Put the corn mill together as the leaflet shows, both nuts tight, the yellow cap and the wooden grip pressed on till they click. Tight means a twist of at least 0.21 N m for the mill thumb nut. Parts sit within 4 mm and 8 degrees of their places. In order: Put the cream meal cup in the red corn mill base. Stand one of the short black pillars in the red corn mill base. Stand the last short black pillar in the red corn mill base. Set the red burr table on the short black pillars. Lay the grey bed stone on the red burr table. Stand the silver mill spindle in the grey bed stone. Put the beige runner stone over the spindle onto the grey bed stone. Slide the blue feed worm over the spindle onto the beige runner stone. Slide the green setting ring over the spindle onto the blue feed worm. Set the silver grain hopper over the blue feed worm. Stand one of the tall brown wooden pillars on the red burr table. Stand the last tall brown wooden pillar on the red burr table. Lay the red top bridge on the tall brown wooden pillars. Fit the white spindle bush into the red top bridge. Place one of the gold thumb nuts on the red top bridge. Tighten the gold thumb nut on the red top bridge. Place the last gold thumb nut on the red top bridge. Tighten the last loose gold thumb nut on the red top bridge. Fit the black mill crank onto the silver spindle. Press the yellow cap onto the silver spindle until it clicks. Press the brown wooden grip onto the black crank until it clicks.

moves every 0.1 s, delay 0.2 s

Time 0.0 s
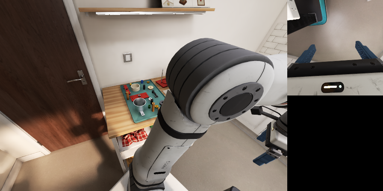C539 R610605298499600500570500572110e523519283 E454539

hold
E510502
E534509
E568517
E599525
E619530
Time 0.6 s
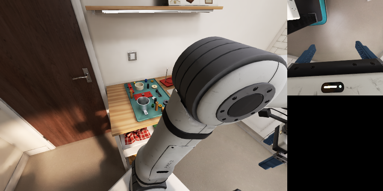C540 R615605290499600500575500567110e526519282 E459540

E622530
E608527
E577519
hold
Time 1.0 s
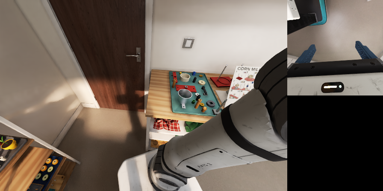C547 R630603232499600500597500525110e548516265 E486547

hold
hold
hold
hold
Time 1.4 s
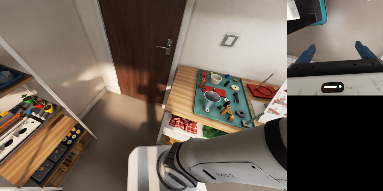C550 R627602206500600500600500505110e554515256 E498550

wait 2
B500500499
B500500495
B500500489
B500500481
B500500473
B500501465
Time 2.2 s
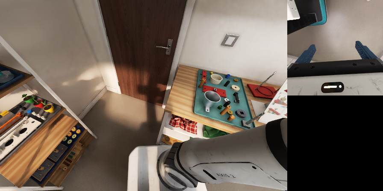C550 R627602206500600500600500504110e554515256 E498550

R500500499 B500501458
B500502451
B500502445
R499500500 B500503436
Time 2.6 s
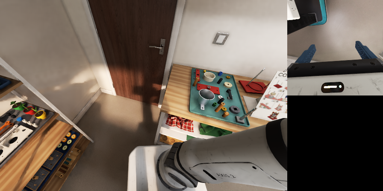C550 R627602206500600500600500504110e554515256 E498550

B500504428
R500500499 B500504421
B500506416
R500500500 B499507412
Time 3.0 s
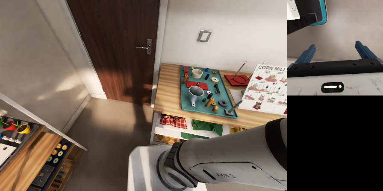C550 R627602206500600500600500504110e553515256 E498550

B500508407
R500500500 B501508401
B501512399
B501513395
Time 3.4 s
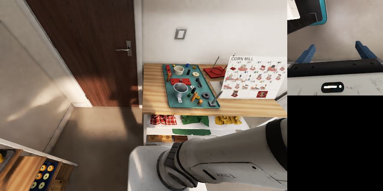C550 R627602205500600500600500504110e553515256 E498550

R499500499500501500500 B503514387
B502517385
B499521387
B500520383
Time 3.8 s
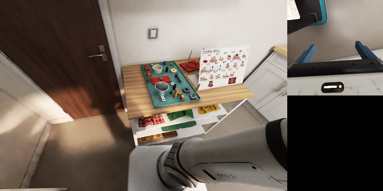C550 R626602205499600500600501503110e553515255 E498550

B501521377
B497528386
B496527385
B497526379
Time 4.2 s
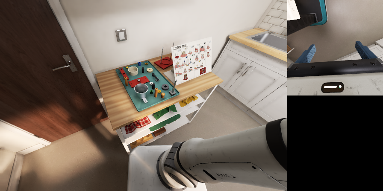C550 R626602205499600500600501503110e553515255 E498550

B494532389
B493533401
B497529401
B495535409
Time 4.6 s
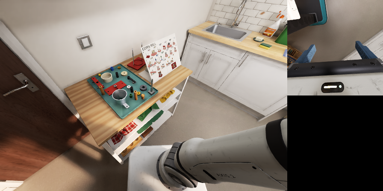C549 R627601206500600501600500503110e555515258 E498550

B496538416
B501535409
B500540408
B498544422
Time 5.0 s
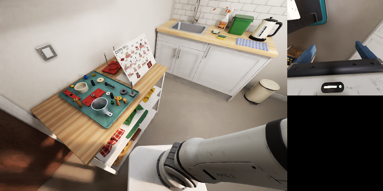C550 R627601205500600501600500503110e554515257 E498550

B501540424
B501543421
B498549435
B501546438
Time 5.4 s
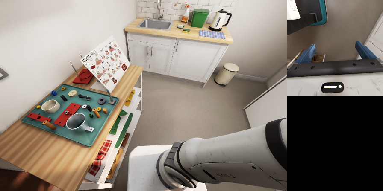C550 R626602205499600500600501503110e552515255 E498550

R504501505 B502548438
B501553454
B504552452
B504553444
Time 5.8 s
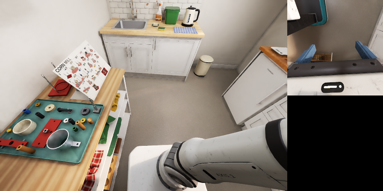C550 R626602206499600500600501503110e553515256 E498550

B502556451
B502555462
R501500502500499500500 B504554470
B503557475
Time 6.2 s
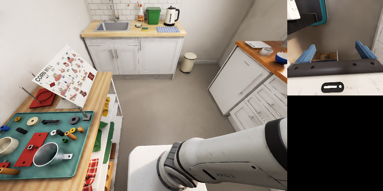C549 R627601206500600501600500503110e554515257 E498550

B503558474
B503558473
B502558474
hold
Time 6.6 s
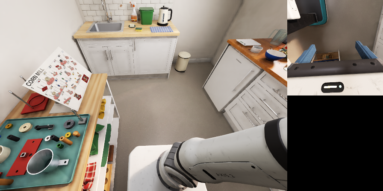C550 R626602206500600500600500504110e554515256 E498550

B503559483
B509559490
B518558492
R500499503 B526557493
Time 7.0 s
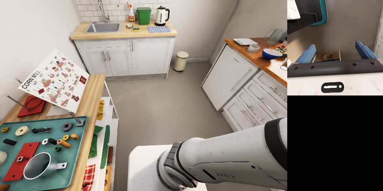C550 R626602206499600501600501504110e553515256 E498550

B533556496
B540555499
B546554502
B552553504
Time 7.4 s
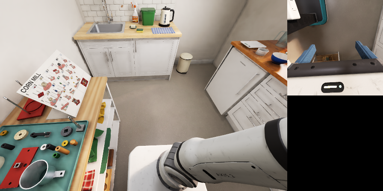C550 R626602206499600500600501504110e554515253 E498550

B556552507
R500500501 B559551508
B561550509
B561549509
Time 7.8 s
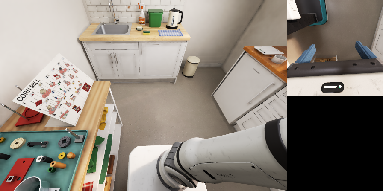C550 R626602206499600500600501504110e554515252 E498550

B559548509
R500500500 B557547510
B553547509
B549546507
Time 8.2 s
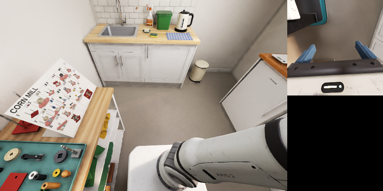C550 R627602206499600500600501504110e554515252 E498550

B543545505
B536545502
B528545499
B520545495
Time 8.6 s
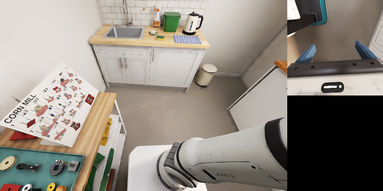C550 R627602206499600500600501504110e554515253 E498550

B513545489
hold
hold
hold
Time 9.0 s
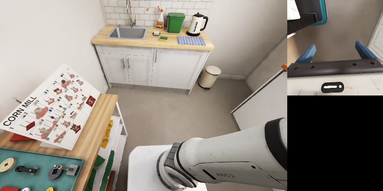C550 R627602206499600500600501504110e553515255 E498550

hold
hold
B500500500
B501500503
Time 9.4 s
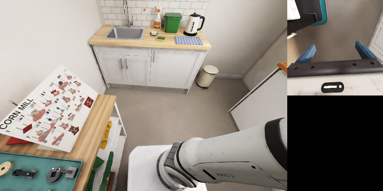C550 R627602206499600500600501504110e553515256 E498550

B504500508
B507500515
B507500527
B507500540
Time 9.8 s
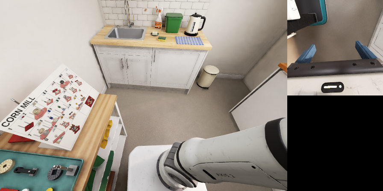C550 R627602206499600500600501504110e554515255 E498550

B506500551
R500500501 B507500560
R500500501 B507499568
B508498576
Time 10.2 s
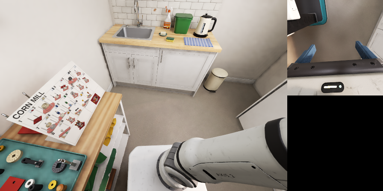C550 R627602206499600500600501504110e554515255 E498550

R500500501 B508497585
R501500500 B508496595
B507494602
B508494608
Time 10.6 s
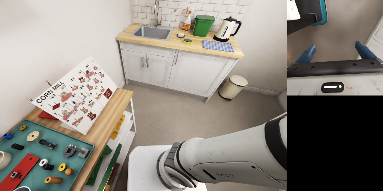C550 R627602206499600500600501504110e554515255 E498550

R500500501500499500500 B510493616
B509490619
B511490625
B513490635
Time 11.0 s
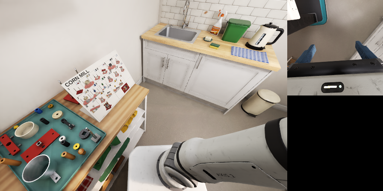C550 R627601206500600500600500505110e554515254 E498550

R497498504 B510485633
B509483632
B511487632
B509483630
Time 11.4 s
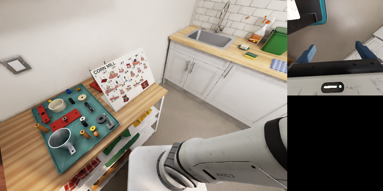C550 R627602207499600500600501505110e553515255 E498550

B506478618
B509482611
B510482609
B510477601
